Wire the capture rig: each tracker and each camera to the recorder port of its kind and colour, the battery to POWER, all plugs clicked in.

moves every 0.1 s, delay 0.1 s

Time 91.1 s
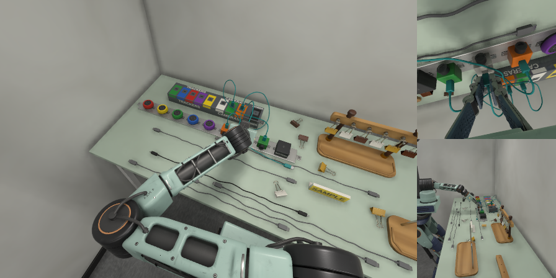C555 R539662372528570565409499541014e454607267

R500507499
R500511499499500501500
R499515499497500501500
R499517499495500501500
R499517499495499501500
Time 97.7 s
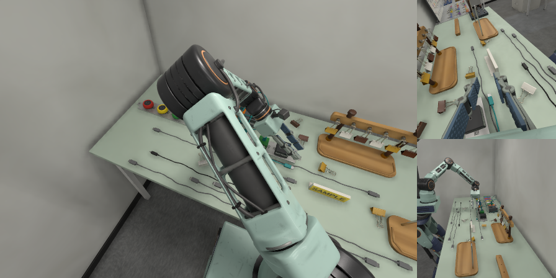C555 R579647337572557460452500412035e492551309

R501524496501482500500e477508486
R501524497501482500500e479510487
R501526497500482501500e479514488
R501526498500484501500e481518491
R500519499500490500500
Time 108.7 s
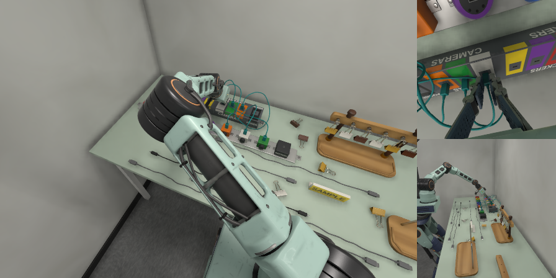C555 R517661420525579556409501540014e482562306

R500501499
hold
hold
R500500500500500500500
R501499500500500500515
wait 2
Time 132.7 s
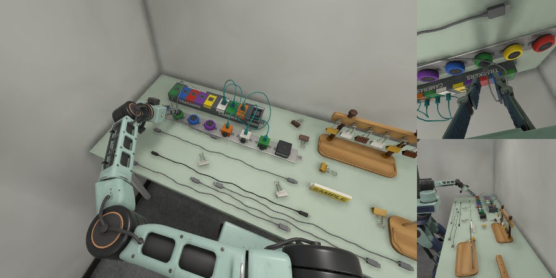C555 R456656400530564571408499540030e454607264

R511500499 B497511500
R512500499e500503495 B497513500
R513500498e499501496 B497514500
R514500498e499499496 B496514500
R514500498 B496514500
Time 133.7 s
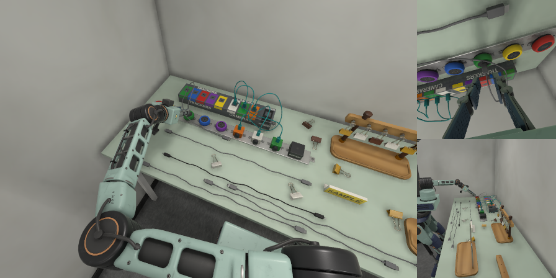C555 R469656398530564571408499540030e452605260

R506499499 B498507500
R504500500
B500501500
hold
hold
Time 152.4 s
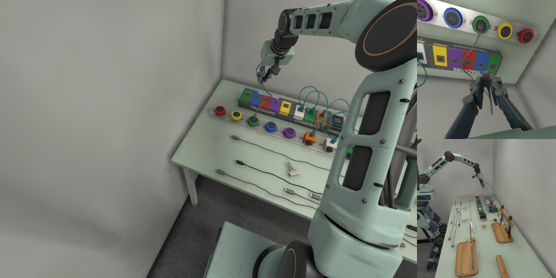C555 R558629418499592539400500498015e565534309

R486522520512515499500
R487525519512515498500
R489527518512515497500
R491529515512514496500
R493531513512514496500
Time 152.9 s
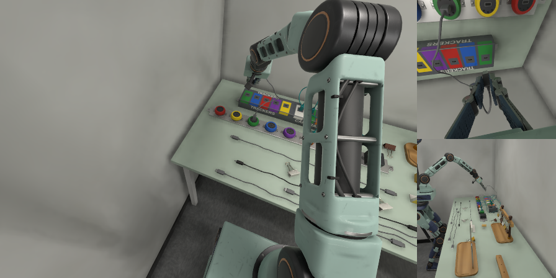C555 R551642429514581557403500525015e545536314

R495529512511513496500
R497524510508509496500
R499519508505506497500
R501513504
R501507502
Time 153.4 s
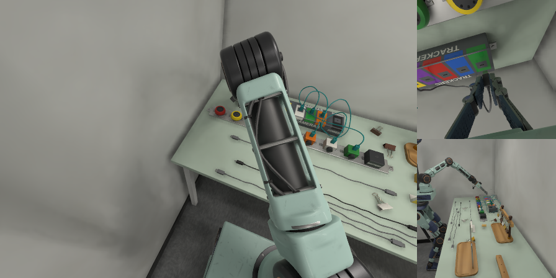C555 R549655434528571564409500541015e516551320

R501503501
hold
hold
hold
R501502498
R502504497500500499500
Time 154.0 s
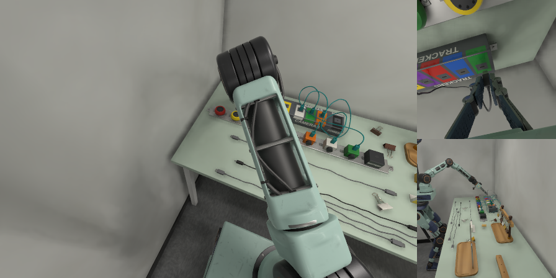C555 R549656434529571564409500541015e515553321

R503506498
R502507499
R501507499
R500507499
R500506499
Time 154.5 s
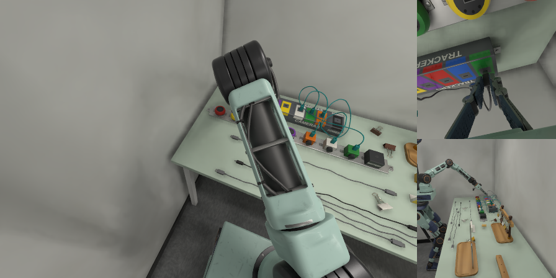C555 R550659433529571564409501541015e513555321

R500505499
R500505499
hold
R501505499
hold
R501506499
R501508499
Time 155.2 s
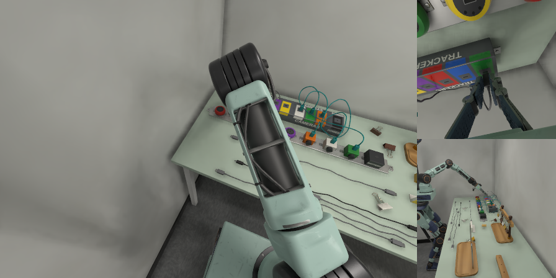C555 R550660434529570565409500541015e512556322

R501511498
R501515497497501500500
R502520497496501500500
R502523496495501501500
R502523495
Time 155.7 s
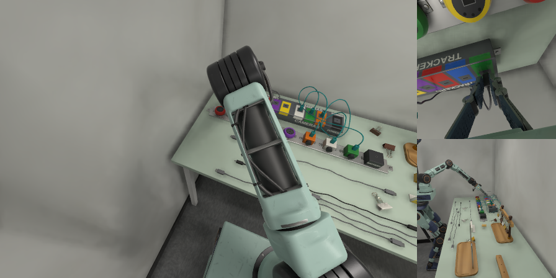C555 R550661434530570565409500541015e511558323

R502519496
R502511497497500500500
R501507498498500500500
R501503499499500500500
R501502499
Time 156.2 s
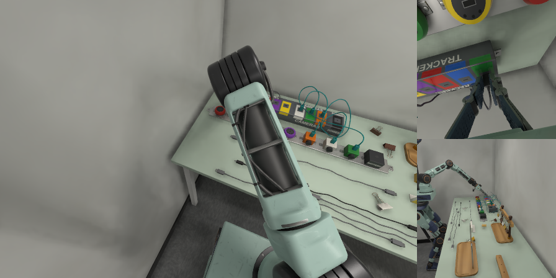C555 R550662434530570565409500541015e512558322

hold
hold
R501500499500500500500
R500499499500500499515
hold
R500498500500500500500
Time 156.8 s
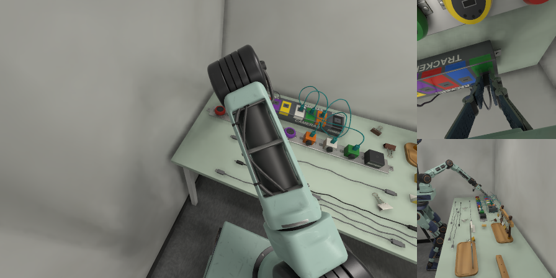C555 R550662433530570565409501541016e511557321

hold
hold
R499499498
R498495495
R496488490
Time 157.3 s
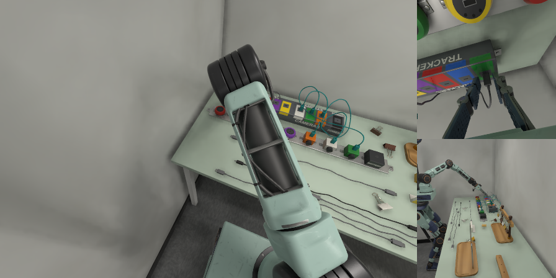C555 R550661433530570565409501541030e511557321

R494480486
R493473486499502501500
R493471487496504502503
R494474489492507503500
R496476491489511505503e536479498
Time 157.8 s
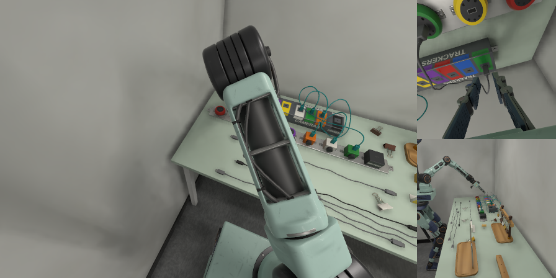C555 R547650427530572562410500543031e511545315

R495480490488513507500
R495482488488513508500
R493486485488513509500
R493489484488513510500
R494492483489513510500
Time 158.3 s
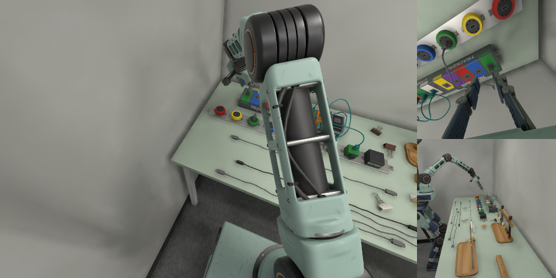C555 R544639420532587539422500563034e524538315

R494493482489513510504
R494495482490513511500
R494496482490513512503
R496498482491513512500
R495499482492513512500
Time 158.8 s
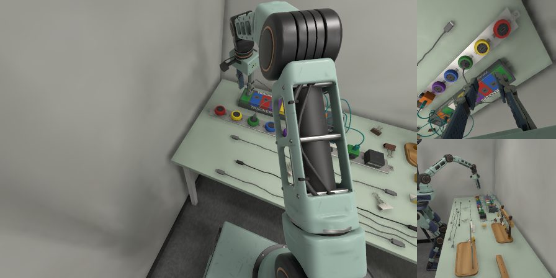C555 R540635410519597515439500580039e531540317

R496501482492513512500
R496502482493513512500
R496503482493512513500
R496503481494512514504
R497505482495513514500
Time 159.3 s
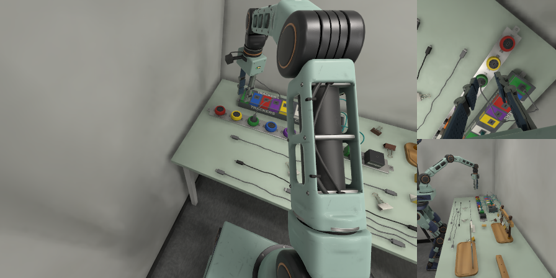C555 R537636400498600499461500592039e539539317

R497506482495513513505
R497507483496513514500
R498509483497513514500
R499510483498513514500
R498511483498513515500
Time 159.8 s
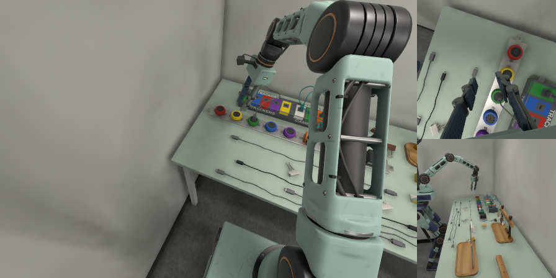C555 R536640391471596496484500599044e550536314

R499513484499512515500
R499515485500512514500
R500516486500513514500
R500517487501513514500
R500518488502513514500
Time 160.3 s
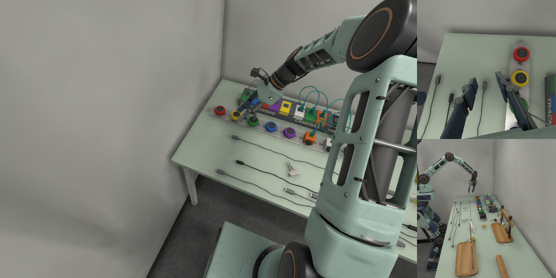C555 R535646383449586504506499600044e564534309

R500519489503513514500
R501521490503513515500
R502521492504512514500
R502523494504511513500
R501522495504510511500
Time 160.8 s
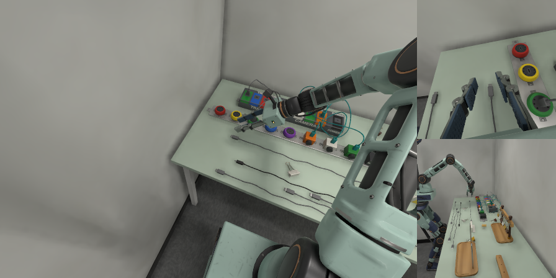C555 R535658376430567525533500594044e583542305

R501517497503507507500e529524493
R501511498e516515496
hold
R500502500500500500500
hold
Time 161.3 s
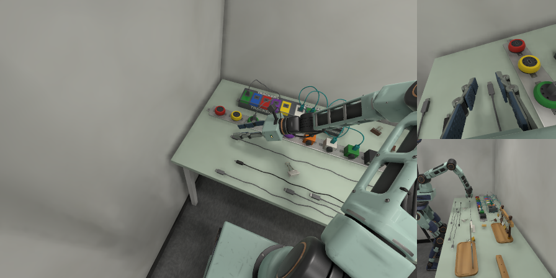C555 R535666375426558535542500591044e595553302

R500500500
R500500500500500500490
R500502500
R500505500500500500481
R500510501
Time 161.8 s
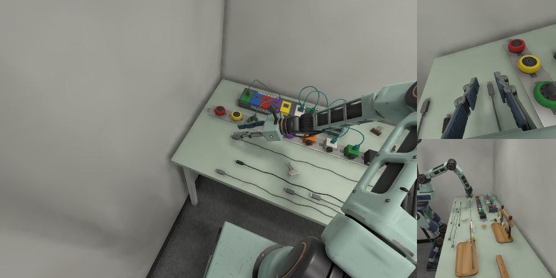C555 R535666375426557535542500591039e596553302

R501513501
R501516501
R501516501
R500515501
R500512500
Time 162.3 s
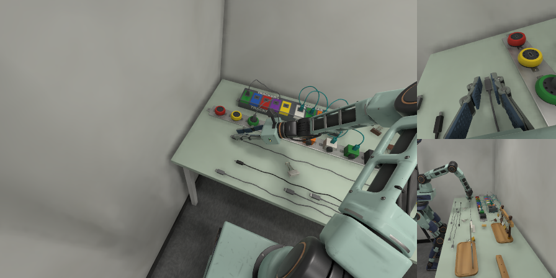C555 R535673375426557535542500591024e597559305

R500509500
R500505500
hold
hold
R500500500500500500476
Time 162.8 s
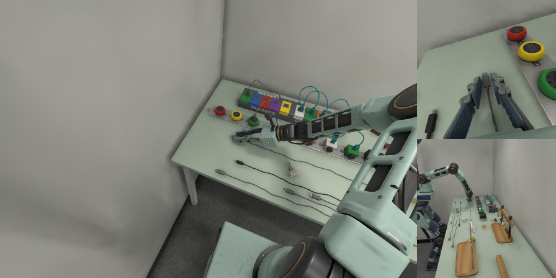C555 R536678375426557535542500591024e598563306

hold
hold
hold
hold
hold
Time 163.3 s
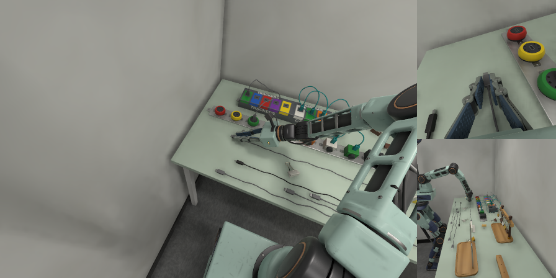C555 R536678375426557535542500591015e598563306

hold
hold
R500496500499499500500
R500491501499498499500
R499482503498495496500
R499476504497492492500
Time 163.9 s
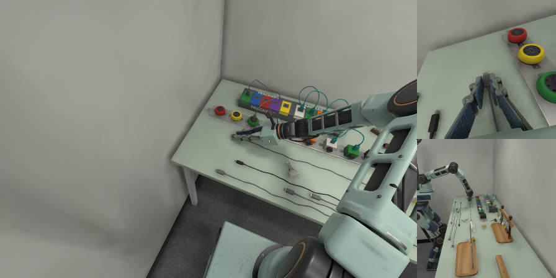C555 R535675376426559532540500592015e596561306

R498472505496489489500
R497473506496487488500
R496473508497486487500
R495474508497486486500
R494474508498486486500
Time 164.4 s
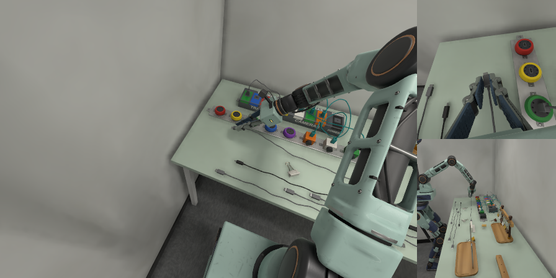C555 R535662379433573515522500598015e577544310

R494474509499486486500
R493476510500486486500
R491476511500486486500
R490477511500486487500
R490478512502486487500
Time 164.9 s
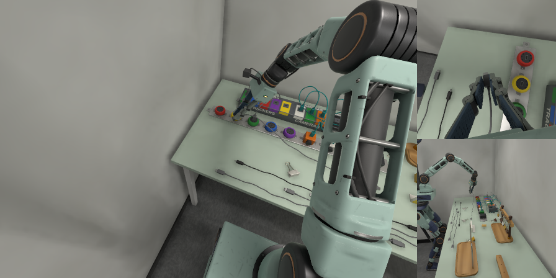C555 R531647384456590497493500600015e557536313

R489480513503486486500
R487482514503487486500
R486485517504487487500
R486489518504486487500
R486493518505486488500
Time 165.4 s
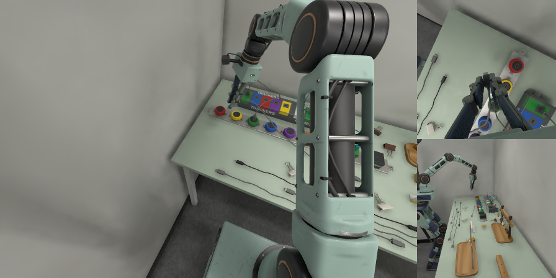C555 R524636393481598494468500595015e542536315

R485497519506486488500
R486502518507487488500
R487505518508487488500
R489509516509486488500
R490512515509486489500
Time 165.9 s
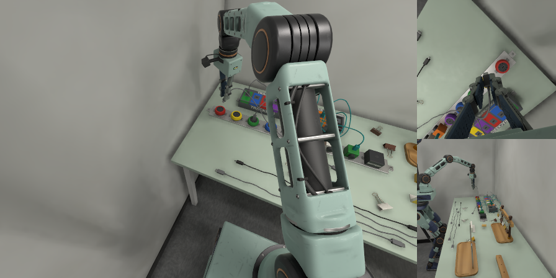C555 R517637403504600503444500583015e528541317

R491514513509486490500
R493515511510487490500
R495517510511486491500
R496518509511486491500
R497519507511487492500
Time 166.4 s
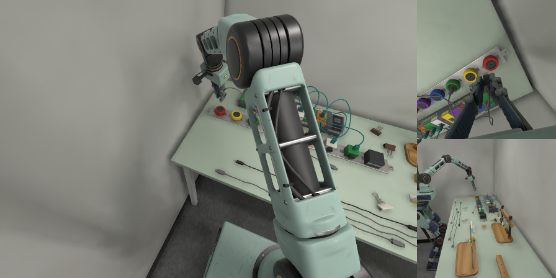C555 R513645409520595524425499566015e518541315

R498520506511487492500
R500521506512487493500
R501521505511487494500
R501521505509490495500
R501518505506493497500
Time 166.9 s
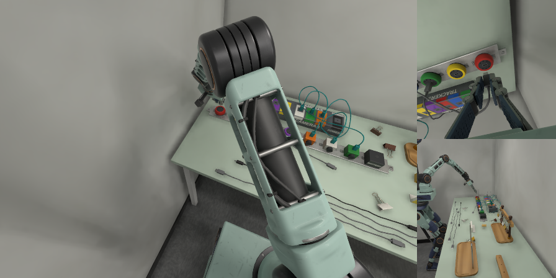C555 R513655412523586546412499547015e508541311

R502514504504496498500
R502507502
hold
hold
hold
R500502500500501500500
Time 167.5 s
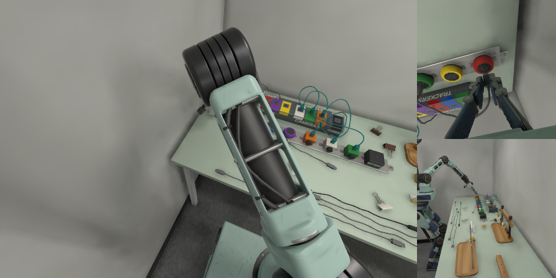C555 R513661414523582553409499540015e502545311

R500504499
R500506498
R500507498
R499507499
R499507499
